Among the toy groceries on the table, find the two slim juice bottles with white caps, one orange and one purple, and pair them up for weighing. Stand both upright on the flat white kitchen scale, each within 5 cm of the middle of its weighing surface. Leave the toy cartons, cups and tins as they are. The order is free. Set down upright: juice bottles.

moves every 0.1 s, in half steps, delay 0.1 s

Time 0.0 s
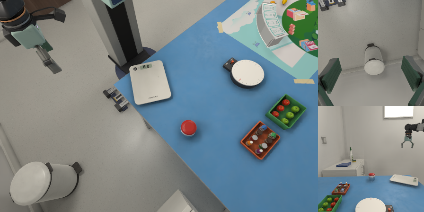C567 R410599334498600494552495415096e417548362

hold
B500504500
B500515500
B500530499
B500544499
B501554499
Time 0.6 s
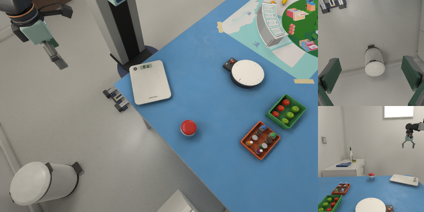C567 R416600340499600494552495414096e421548365

B501559499
B500561498
B500558498
B500551499
B500541499
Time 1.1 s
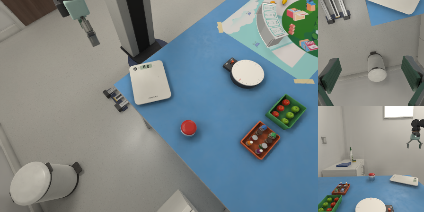C567 R440599362498600493551495414096e447548389

B500528499
B500513499
hold
hold
hold
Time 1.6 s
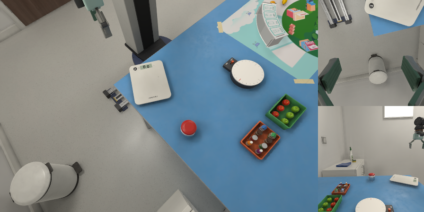C567 R445599367498600494551495414096e452548394

hold
hold
R520506486498506498500
R544514473494512497500
R574524453491520493500
R596530439487528490491
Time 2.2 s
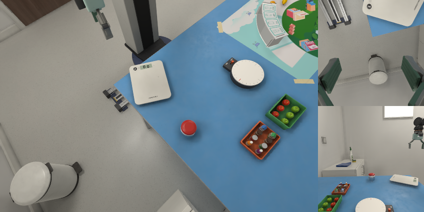C567 R448600365499600493549494413096e454549393

R607534432486534486500
R611536431484540484485
R607534432482540484500
R605532434482542482493
R601530436482540480500
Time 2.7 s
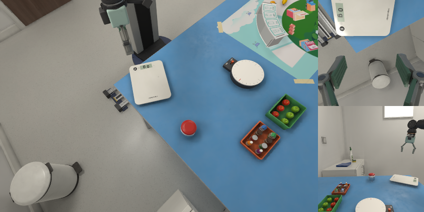C567 R468607353504598483526482405081e469555387

R598530437485540478493
R594530441485540478500
R592528441487540478493
R592528443487540476500
R590528442489540476493
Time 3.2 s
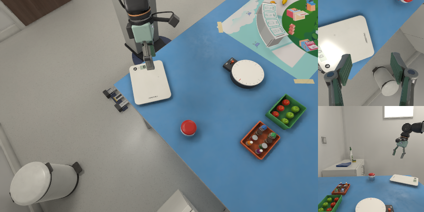C567 R490614339512594469492470405062e484563381

R590528442489540474500
R590528442491540475493
R592530443493540473500
R592530443495540473493
R594532441497540473500
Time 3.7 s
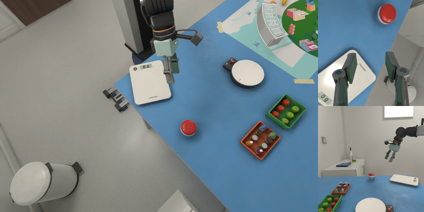C567 R509620327517589459460468414046e497570374

R594532441499540476493
R596532439503540476500
R600536438507542477492
R605536434509542477500
R607538430509542479500
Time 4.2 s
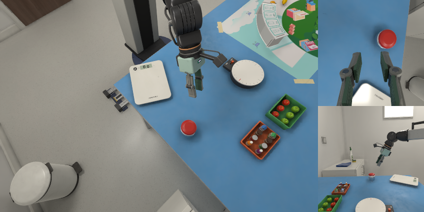C567 R526626316520587455435477428029e510576366

R611540431509540479500
R611542429509538479500
R611544429506536481500
R612546427506532483500
R611548429506526485500
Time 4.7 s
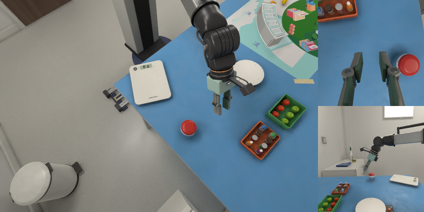C567 R549634302519587455415492448028e530583351

R609548429503520488500
R603550434
R590552440
R568550452
R547542463
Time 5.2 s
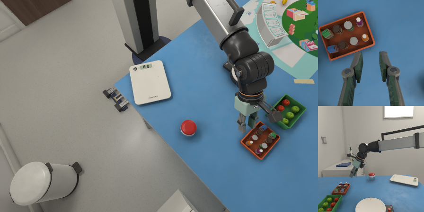C567 R570644288520587454408500460028e550592337

R527528477
hold
hold
hold
hold
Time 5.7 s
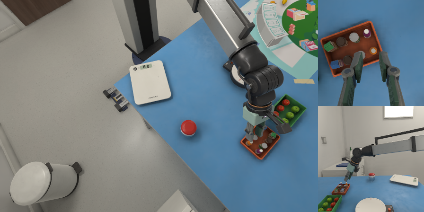C567 R576650283520587454408500460028e556597332

R499512492
R500524484
R501534478502502500500
R503534478
R504526484
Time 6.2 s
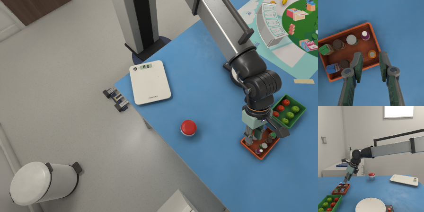C567 R577654280520587454408500460028e556600330

R503518488500500500500
R503512494
hold
hold
R500500500500500500472
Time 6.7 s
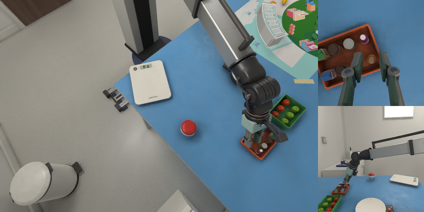C567 R577657278519587455408500461028e556603327

hold
hold
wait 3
R500498500
R500490500
R500480500
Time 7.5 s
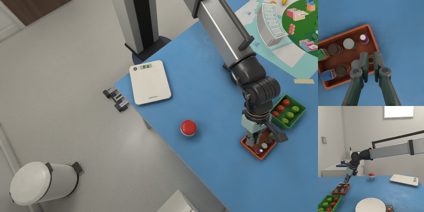C567 R577657278519587455408500461008e556603327

R500464500
R498450502
R489438507
R478434515
R465446526
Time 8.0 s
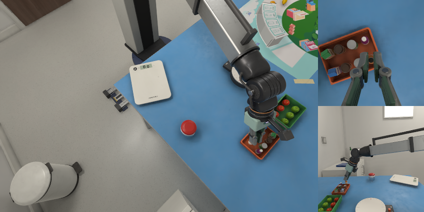C567 R577649279519587455408500461008e556597327

R458462531
R465480524
hold
hold
hold
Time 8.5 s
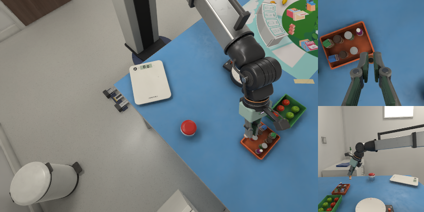C567 R570642283520587454408500461008e550590332

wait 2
R478492515
R451484534
R421478557500506500500
R401476573500510500500
R388480579500516500500
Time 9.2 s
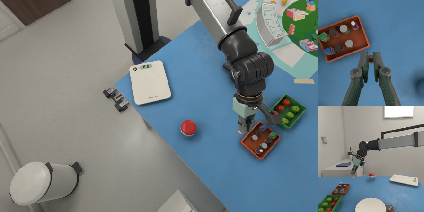C567 R562639289519587454408500462008e541587340

R379484584500518500500
R379490584500520500500
R377494584500520500500
R379496584500522500500
R379498586500524500500
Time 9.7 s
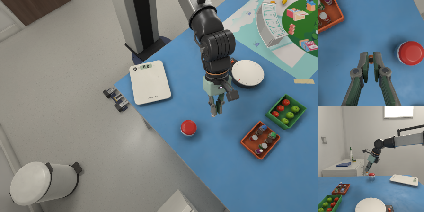C567 R540637304514587452404500473008e525585355

R379500586500524500500
R379500586502524502500
R379500586502524502500
R379500586502524502500
R377500586500524500500
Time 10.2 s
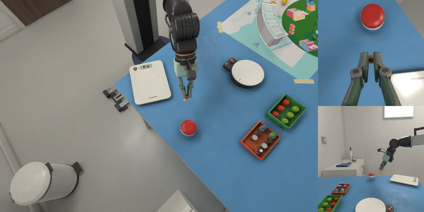C567 R515637322506587451401500489008e507585374

R379500586500524500500
R379502584500522500500
R381506582500520502500
R390516577500516502500
R403530569500512502500
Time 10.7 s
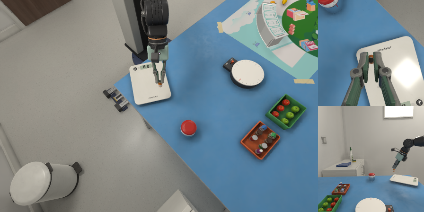C567 R490637339498587450400501505008e489585392

R427548554
R451564536502504500500
R473566521
R485562510
R491548505
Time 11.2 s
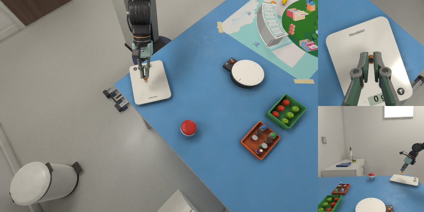C567 R475648349495587451401500510008e478594402

R496534502
hold
R500508500
hold
hold
